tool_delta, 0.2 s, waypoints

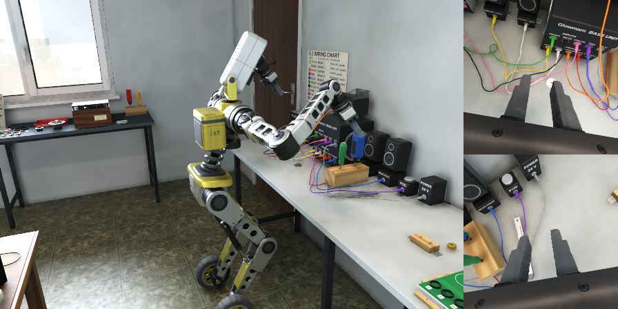R 469 390 1324, 57 82 -1, -1 0 -100, 26. L 232 315 1861, 55 81 19, 33 0 -95, 26. Base. Camera 698, -1 33 95, 100 4 0

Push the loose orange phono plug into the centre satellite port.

R500500500500500500501 L497499499500499500500 B500500500
